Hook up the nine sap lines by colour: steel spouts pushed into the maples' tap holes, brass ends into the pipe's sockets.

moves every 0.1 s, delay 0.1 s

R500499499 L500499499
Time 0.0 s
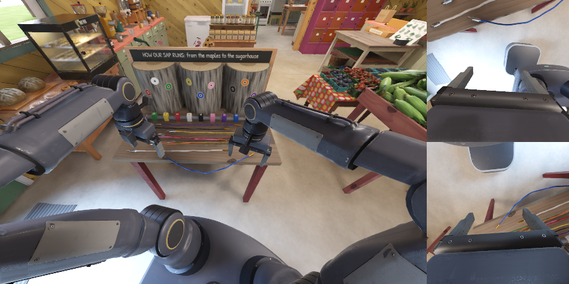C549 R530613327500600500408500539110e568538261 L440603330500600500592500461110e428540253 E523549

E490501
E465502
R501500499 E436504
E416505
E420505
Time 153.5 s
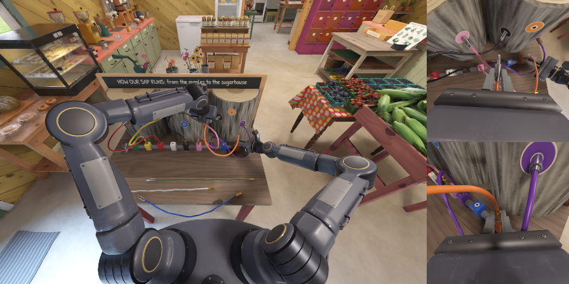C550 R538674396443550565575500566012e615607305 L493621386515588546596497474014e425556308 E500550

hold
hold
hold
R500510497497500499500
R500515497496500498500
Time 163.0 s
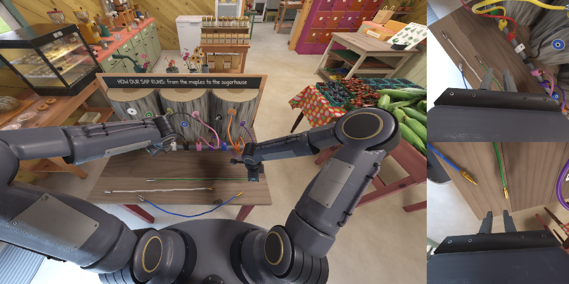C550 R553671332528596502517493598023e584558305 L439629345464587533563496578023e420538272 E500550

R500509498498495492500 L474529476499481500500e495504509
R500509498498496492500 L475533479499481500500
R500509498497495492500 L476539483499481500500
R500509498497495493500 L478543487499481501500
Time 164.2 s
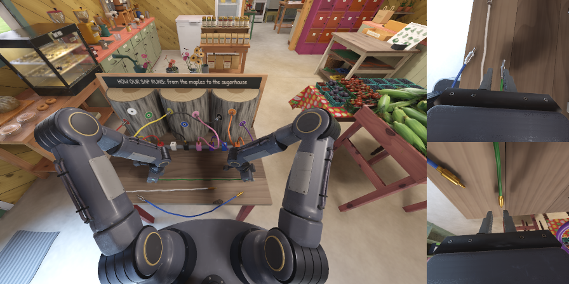C550 R553682338550587500501500600023e571571321 L414681336450586497494500600023e416561308 E500550

R500500502 L500503508
L500500503
hold
hold
hold
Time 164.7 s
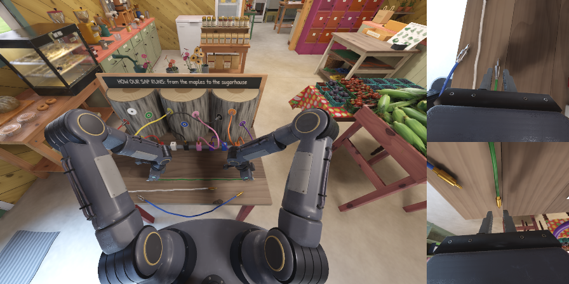C550 R553682340550587500501500600023e571571322 L414683339450587496493500600023e416564311 E500550

hold
hold
R501500499 L501499499
hold
L501499500
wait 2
R500506500 L500506499
R500512501500499500500e499512508 L499512498500501500500
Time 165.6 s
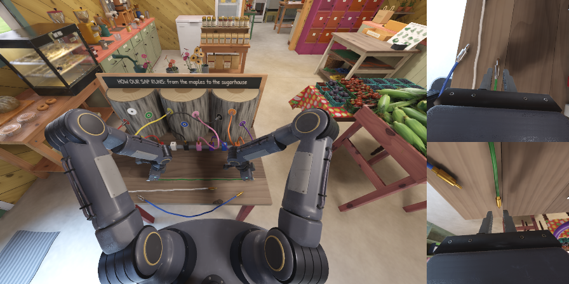C550 R553683339550587500501500600023e571571322 L414682340450587496493500600023e416564311 E500550

R500515502e499514509 L499515498
R500514501500499500500e498513508 L499514499
R501512500e497511506 L500513499
R500510500e498509505 L500510499501501500500
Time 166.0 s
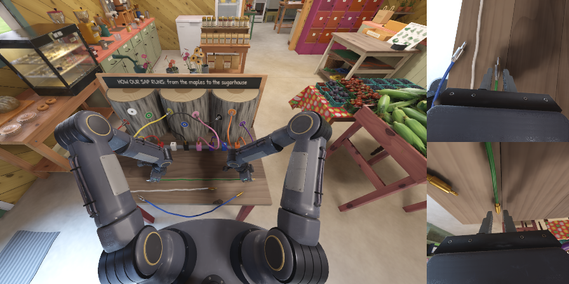C550 R553689340550587500500500600023e570577325 L414689339450587497494500600023e416569315 E500550

R500509500 L500509499
R500508499 L500507499
L500504499
hold
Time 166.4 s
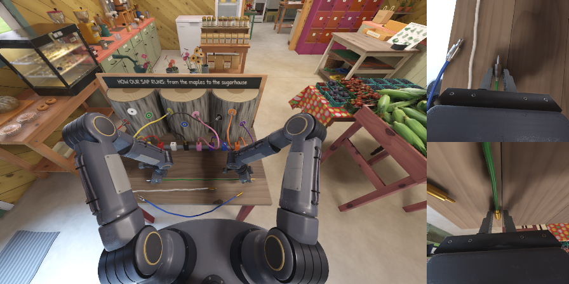C550 R553693340550587500500500600023e569580327 L413693339450587498495500600023e416572317 E500550

hold
R500501499500499500477 L500501499500500500477
hold
R500501499500500500500
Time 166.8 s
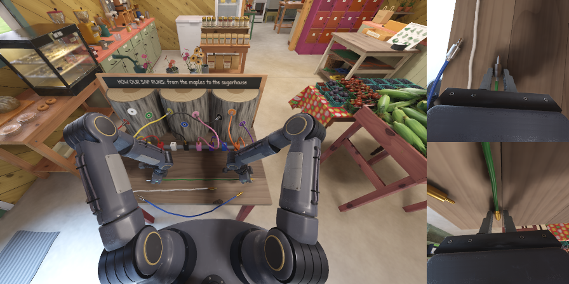C550 R553693341550587500499500600023e569580327 L413693340450587498495500600023e416572318 E500550

hold
hold
hold
hold
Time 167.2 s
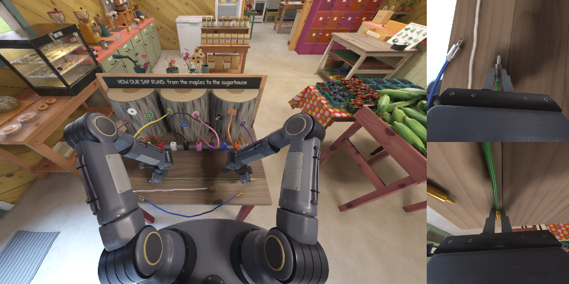C550 R553693341550586500499500600011e569580327 L413693340450586498495500600013e417572318 E500550

hold
R501494500 L500494499
R501485499 L500486499
R500472496501501502500 L500473497500501500500
R499464492502502504500 L501465494500503500500
R498466485504504508500e520470473 L502464488500509500500
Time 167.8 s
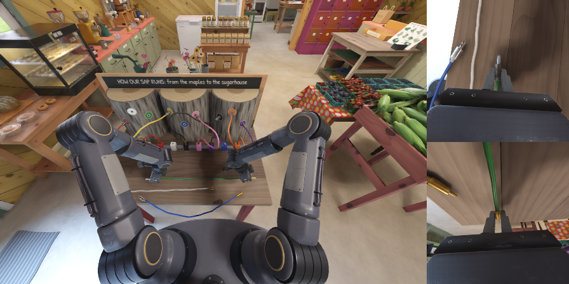C550 R553687340549587501500500600011e571574323 L414687339450587498495500600013e416567313 E500550

R497471480505505512500 L504467483500514501500
R496469483506506515500 L505465486500517501500
R494465490506507515500 L506461493500516500500
R494463495506507514500 L506460498499515500500
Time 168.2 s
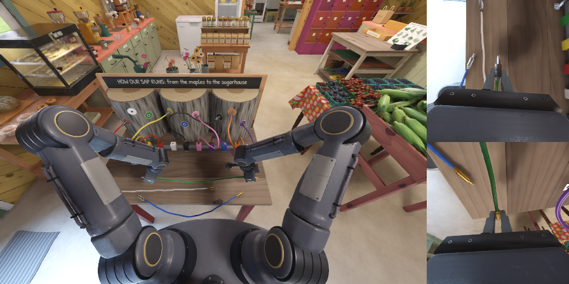C550 R551671334532595505508492599011e582557305 L415670334450586509516500599013e416551297 E500550

R495466497505506512500 L505464500500513500500
R496474499504504509500 L504472501500510500500
R497481500503502506500 L503480501500507500500
R498491500501501503500 L501491500
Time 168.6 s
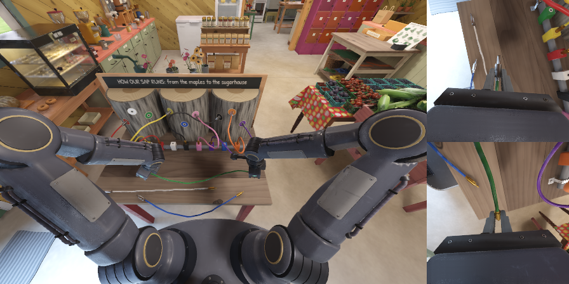C550 R549659333518598510517487598011e586549291 L417657334453586517533500594013e417544285 E500550

L500497500500501500500
R500500499
hold
hold
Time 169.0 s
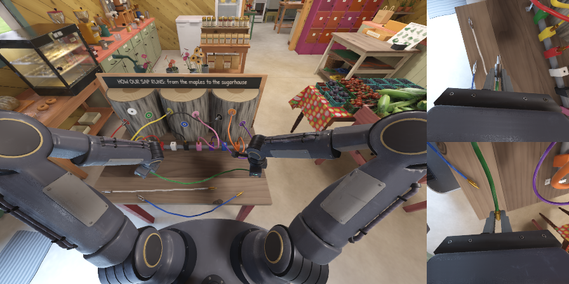C550 R549657333516598510518487598011e586549290 L417655334453586517535500594013e417543284 E500550

hold
B500503500
B500511500
B500523500
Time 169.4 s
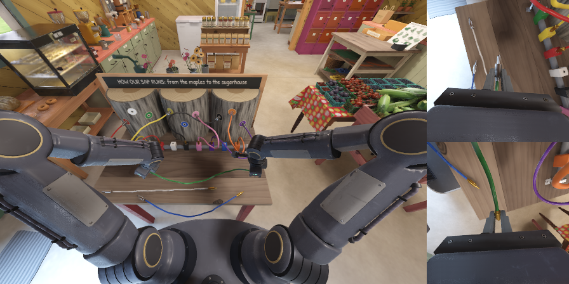C550 R548657333516598510518487598011e585549290 L417655334453586517535500594013e416543284 E500550

B500536500
B500547500
B500556499
B499561499
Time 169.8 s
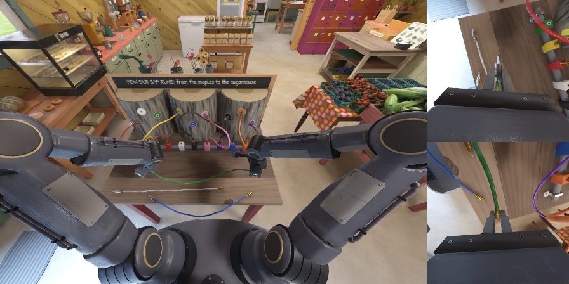C550 R548657333516598510518487598011e588549290 L417655334453586517535500594013e419543284 E500550

L501499499 B499566500
B499568500
B500564500
B500560500
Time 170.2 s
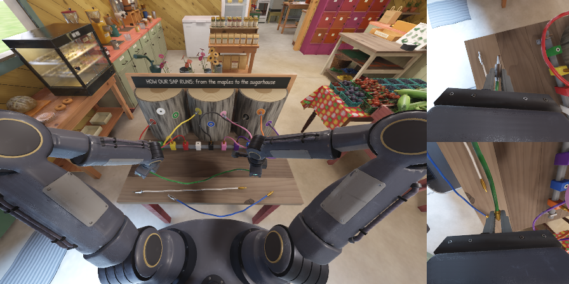C550 R549657333517598510518487598011e590549290 L418655334453587517535500594013e421543284 E500550

B500555500
B500547500
B500537500
B500525500
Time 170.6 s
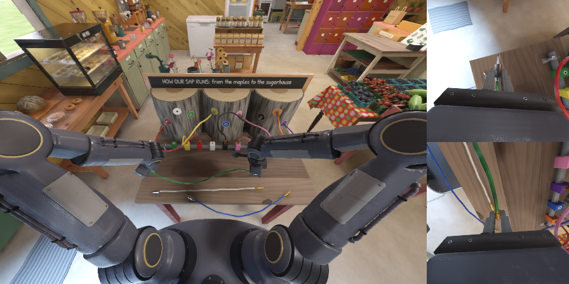C550 R549657333517598510518487598011e589549290 L418656334453587517535500594013e420543284 E500550

B500511500
hold
hold
hold
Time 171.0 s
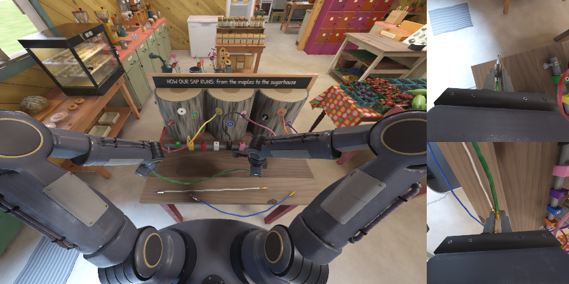C550 R549657333516598510518487597011e586549290 L417655334453586518535500594013e417543284 E500550

hold
hold
hold
hold
R496498499501500503500 L498496500500501500500
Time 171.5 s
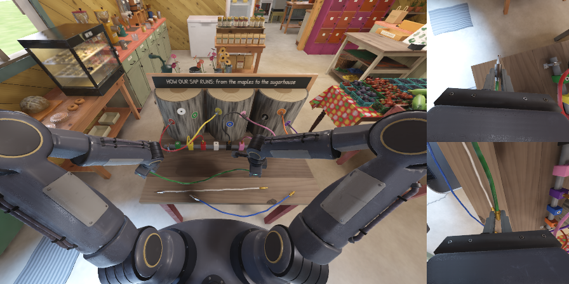C550 R549657333516598510518487598011e586549290 L417655334453586517535500594013e417543284 E500550

R491498500501500507500 L495493502499502501500
R485497500502501511500 L492489503499504501500
R480496500503501515500 L489486505498505501500
R476494500503501518500 L485481506498506501500
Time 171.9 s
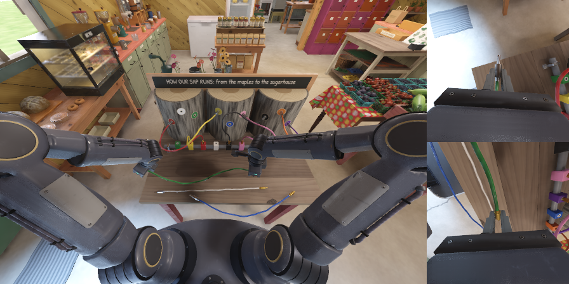C550 R544657333505599512520487597011e588548287 L415652336453586518539502592013e416542280 E500550

R475493501503501519500 L483478508497507502500
R474493501504501520500 L481475509497508502500
R474493501504500520500 L480474510496509502500
R474493501504500519500e517509497 L480475509496509502500
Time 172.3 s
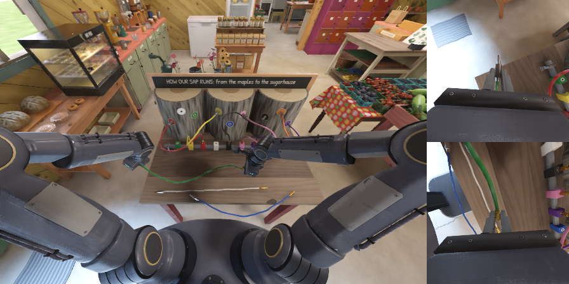C550 R535654334482597516524489596011e591548283 L408644339453586519547506588013e416540274 E500550

R473492501503501520500 L479474511496509502500
R470492501503502520500 L481475513496510501500
R467491502504503520500 L482477514497511501500
R462491503504505519500 L484481516498512500500
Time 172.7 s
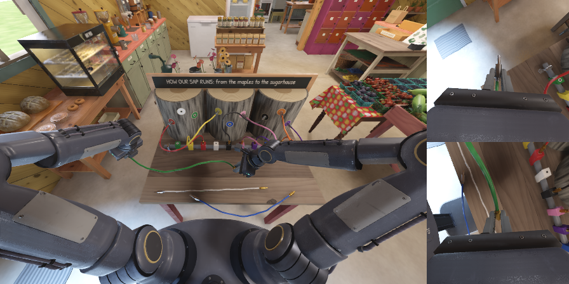C550 R523651335456587521529491595011e597552283 L400634344454586520558512581013e416539268 E500550

R459490503503506519500 L487484517498512500500
R454490503503507519500 L490487518498512499500
R451490505503509518500 L493489517499511499500
R448490506502510517500e458493530 L495492517500510499500
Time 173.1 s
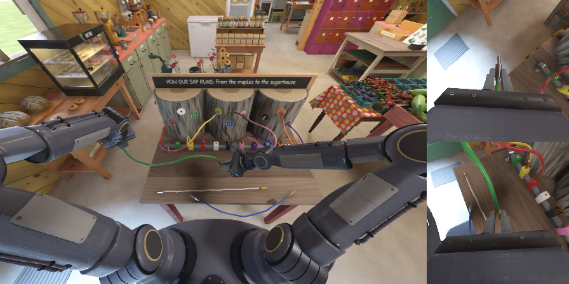C550 R504647337434569531540497592011e592554293 L394627352459587526572514568013e415539268 E500550

R446489507502511516500e453496532 L496493517500510499500
R445490508502512515500e448499533 L498495518500510498500
R444490508502513514500e444503531 L499496518500511498500
R443490508501514514500 L500497518500511498500
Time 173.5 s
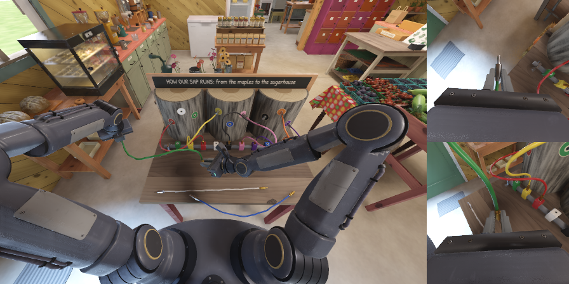C550 R481644340427552544554505584011e570554307 L393624360465588531582513556013e414541271 E500550

R446490509501514513500 L501496518501510499500
R448491517502515511500 L501496518501510499500
R452492526502517509500 L501497518501510498500
R461494536502518505500 L501497518501510498500
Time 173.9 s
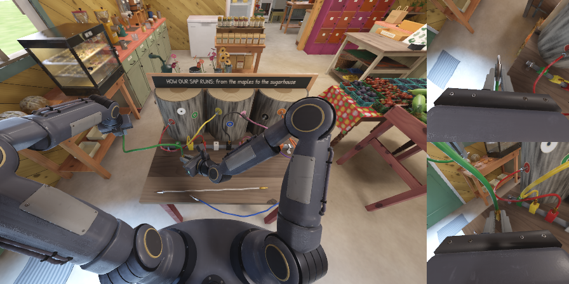C550 R458640346430539560569514571011e547559315 L392623368472589536590510543013e412543274 E500550

R470495544502519501500e451507500 L502496518501511499500
R479498550502519498500e455506496 L501496517501511499500
R485501552501519496500e459510497 L502497517501510498500
R489511553500518494500 L502497517501510498500
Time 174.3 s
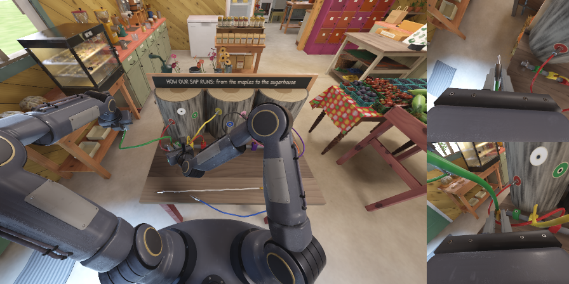C550 R446639365449537578585513550011e529562315 L393622376481589541595508529013e409546278 E500550

R492521551498516494500 L502496517501510499500
R497532545497513494500 L501497515501509499500
R500539541496510494500 L501497513501508499500
R501539534495508494500 L501497510500507499500
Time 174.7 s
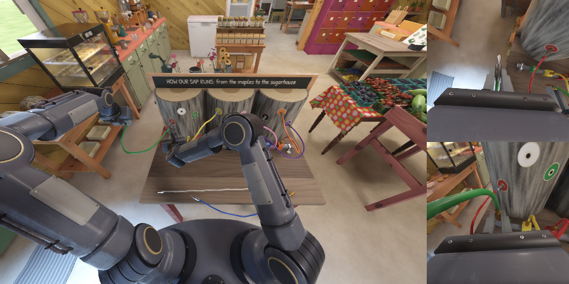C550 R443648384468542585595507532011e518571317 L393622382488589544598505517013e407548281 E500550

R501536531495507495500 L502497508500506500500
R501527523497505496500 L502498506501504500500
R502517515498503498500 L501498503501502500500
R502507507499502499500 L501498501
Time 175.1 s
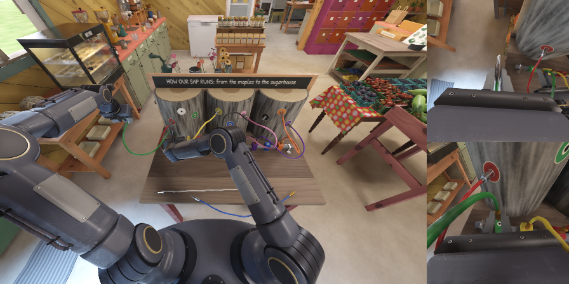C550 R442663396481549585598501522011e510586321 L393621386492589545600505508013e405551284 E500550

hold
hold
hold
hold
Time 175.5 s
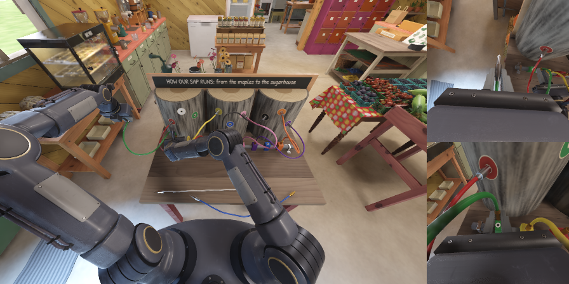C550 R442665398483550585598500520011e509588321 L393621387493589545600504508013e405551284 E500550

hold
hold
R502499500
R502498500
R502498499
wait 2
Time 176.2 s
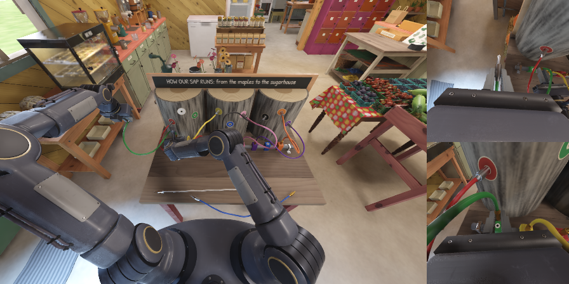C550 R443665398483550585598500520011e509588321 L393621387493589545600504508013e405551284 E500550

hold
R500505498
R498511497
R498514497
R498513497
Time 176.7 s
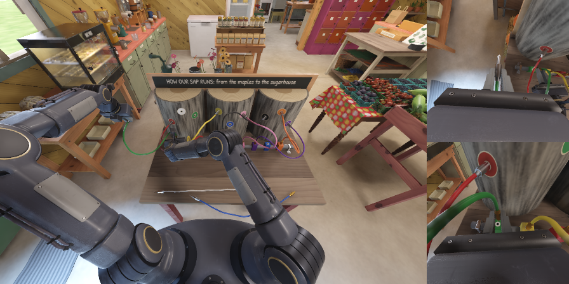C550 R442668398483550585598500520011e509590322 L393621387493589545600504508013e405551284 E500550

R500512498
R501511498
R501511499
R501510498499500500500
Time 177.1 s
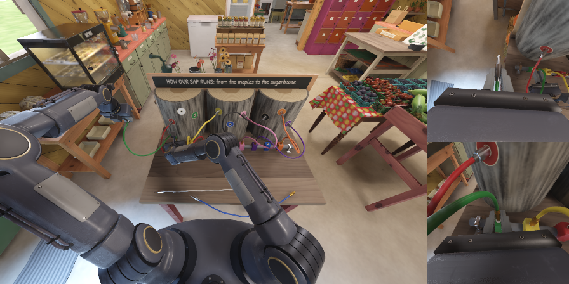C550 R442673398483550585598500520012e507594322 L393621387493589545600504508013e405551284 E500550

R502508498
hold
hold
R502514497497499499500
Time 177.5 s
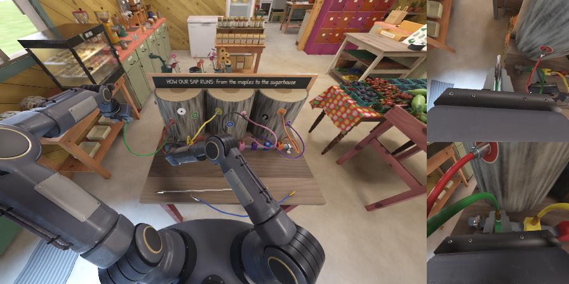C550 R441674398482549585598500520011e506595322 L393621387493589545600504508013e404551285 E500550

R503520496495499498500
R503522497495500498500
R503526496494500498500
R503526495
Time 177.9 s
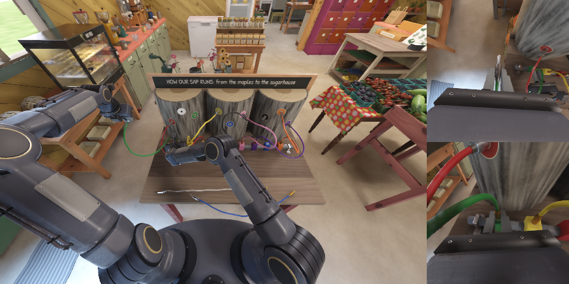C550 R441676399483550585598500520012e506597323 L393621388492589545600505508013e404551286 E500550

hold
hold
hold
R502508496497500499500
R501499499500500500500
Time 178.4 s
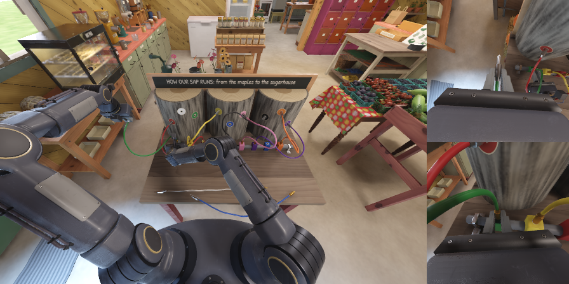C550 R441678399483551585598500520011e506598323 L393621388493589545600504508013e404551285 E500550

R501497499 L501498499
R501497499501500500514
hold
R501498499500500500500
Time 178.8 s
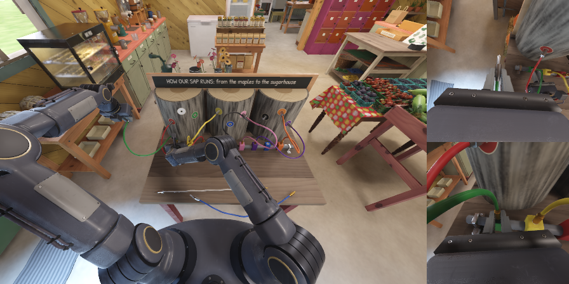C550 R441677398483550585598500520011e506597322 L393621387493589545600504508013e405551284 E500550

R501499498
hold
R502498495e497496497
R502496493
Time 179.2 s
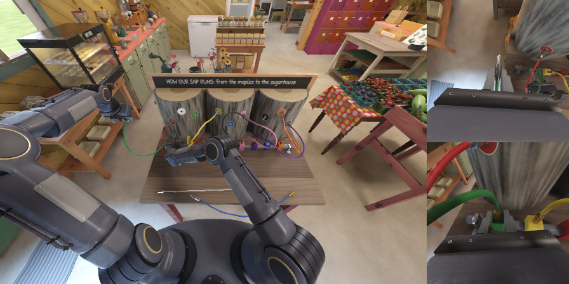C550 R441677398483551584598500520025e506597322 L393621387493589545600504508013e405551284 E500550

R502492493498500500500
R503491494495500499500
R503486493491500498500
R502480491487500497500
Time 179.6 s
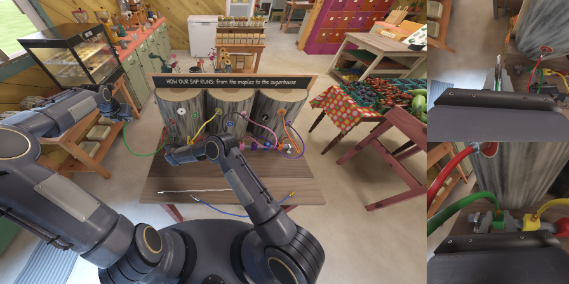C550 R442675396483554583598500520025e507593322 L393621387493589545600504508013e405551284 E500550

R503468487487500497500
R504458484489500498497
R505453479496500499500
R505455476503499499500 L503499499
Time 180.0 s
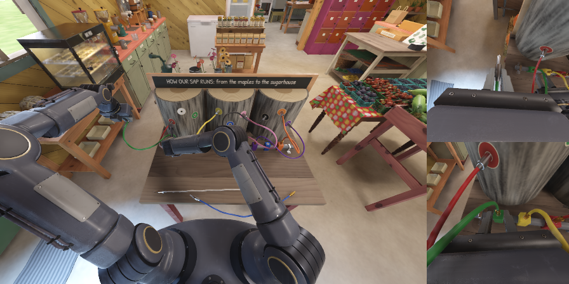C550 R443663391485567572598500520025e514583321 L393621387493589545600504508013e405551284 E500550

R505461472510498500500 L509499500500499500500
R502465463515495502500 L519498500500497500500
R502468454518491502500 L532496500501494500500
R499469444516487502500 L543495501502492500500e513497511
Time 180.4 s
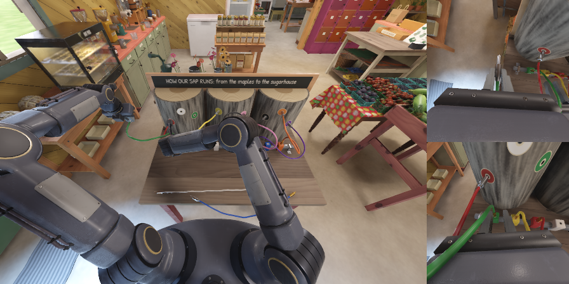C551 R448649384487559579598496519022e517570313 L397622386492589544599504510013e406550282 E500550

R498499495497500501500 L489496491500503500500e494506503 B500500500
Re501513511
hold
L503501503
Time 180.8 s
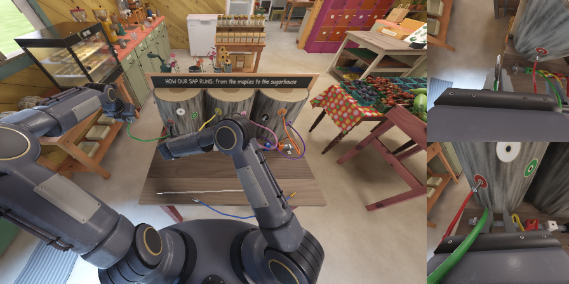C550 R451648385493556583599493513022e515570313 L397620385492589544599504510013e407549282 E500550

hold
hold
hold
hold
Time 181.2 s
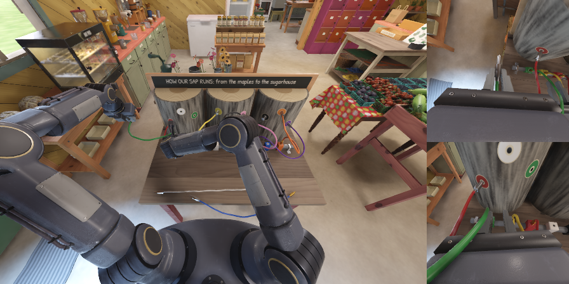C550 R450648386490556582599494516022e516570314 L397621387492589544599504510013e406550283 E500550

R495494494501496502500
R494492499504496503500
R495492504505496504500
R495492508506496504500
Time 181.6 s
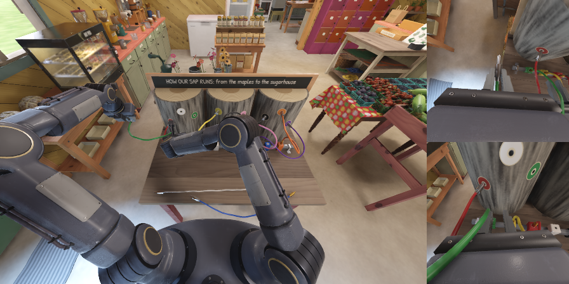C550 R449647388487553584598496518022e517570315 L397621387492589544599504510013e406550284 E500550

R497493511507497504500
R498494513507497504500
R498494515507497504500
R498494515507498504500
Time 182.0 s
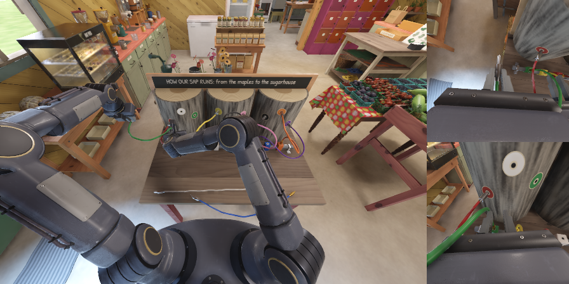C550 R448645394481544588598499522022e517572317 L397621388492589544599504509013e406550285 E500550

R499494513507498504500
R500495510506499503500
hold
R500498501
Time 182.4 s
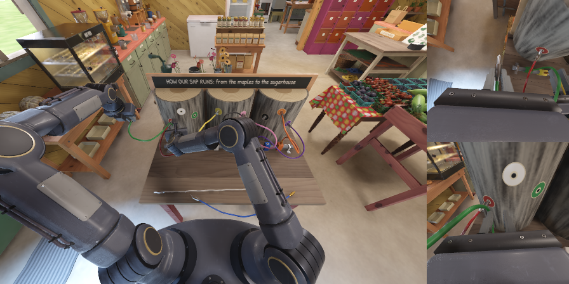C550 R447643399477536590597501524022e517574318 L397621388492589544599504509013e406550285 E500550

hold
hold
hold
hold
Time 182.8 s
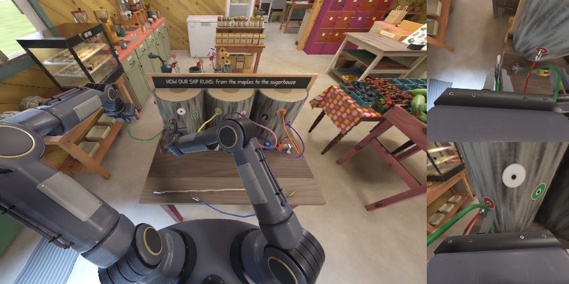C550 R447643399477535591597501524022e517575319 L397621388492589544599504509013e406550285 E500550

hold
hold
R499493498
R497487498
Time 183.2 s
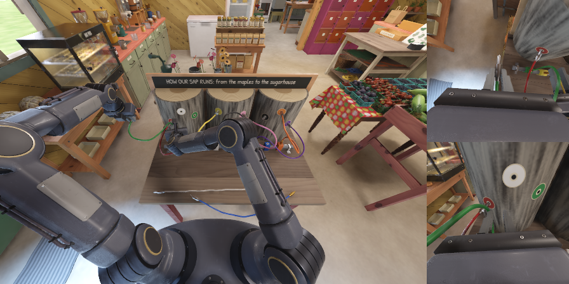C550 R447643399477535591597501524022e517575319 L397621388492589544599504509013e406550285 E500550

R495483498501501500500
R495483498
R495483497501502500500
R495482498
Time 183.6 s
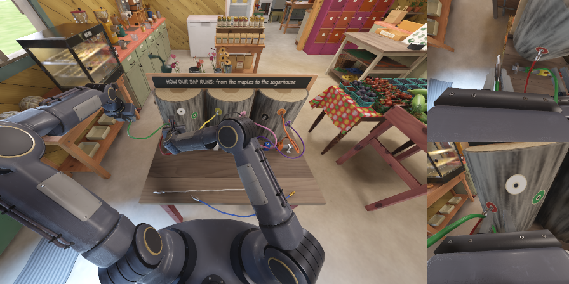C550 R444637399478535591597501523022e516572316 L397621388492589544599504509013e406550285 E500550

R495484498501501500500
R497487498
R498492497500501500500
R500496498
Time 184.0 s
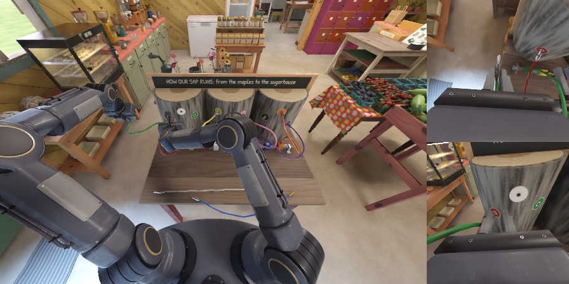C550 R442631398480534592598500521022e515570315 L397621388492589544599504509013e406550285 E500550

hold
hold
hold
R501499491501498500500
R502499482502496500500
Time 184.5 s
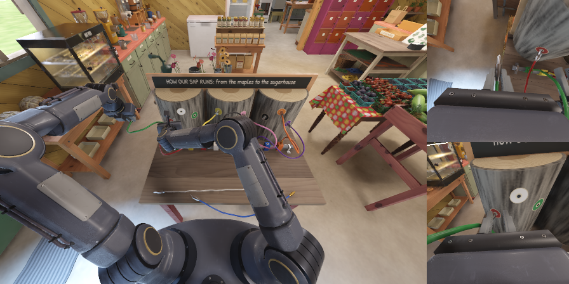C550 R442631398480534592598500521022e515570315 L397621388492589544599504509013e406550285 E500550

R502499474503494501500
R503499469503493501500 L503499499
R503500466503492501500 L509499500501498500500
R503499466503492501500e506488493 L518499501501496500500
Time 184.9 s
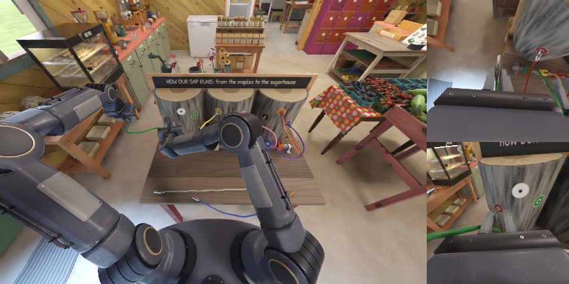C550 R443631389473530591596500528022e518566313 L397621388492589544599504509013e406550285 E500550

R503500466503492501500 L531498504501494501500
R503500465503492500500 L541499506501493500500
R506502467502491500500 L549499507501492500500
R507502467502490499500 L552499507501491500500
